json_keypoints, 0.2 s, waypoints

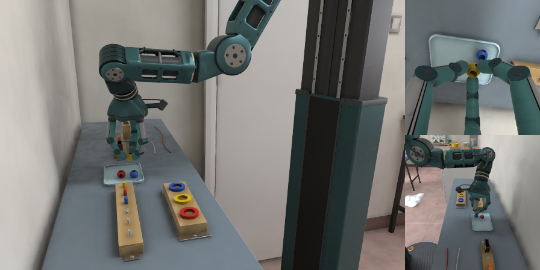R 459 -145 68, 0 0 -100, 56 83 0, 16, tips 0 -15 152, 15 8 152, -14 8 152. Camera 669 640 347, -45 -85 -28, -88 47 1
{"arm": {"points": [458.9, -145.4, 187.7, 449.4, -160.1, 67.6, 469.3, -130.5, 67.7], "thumb": [0.0, -15.0, 152.0], "index": [14.6, 8.4, 151.9], "middle": [-14.4, 8.3, 152.3]}}

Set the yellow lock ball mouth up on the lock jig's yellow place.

{"arm": {"points": [437.2, -58.9, 205.9, 436.4, -68.4, 85.8, 444.7, -48.9, 86.1], "thumb": [0.0, -8.0, 148.8], "index": [4.6, 3.0, 146.7], "middle": [-3.2, 1.8, 146.1]}}
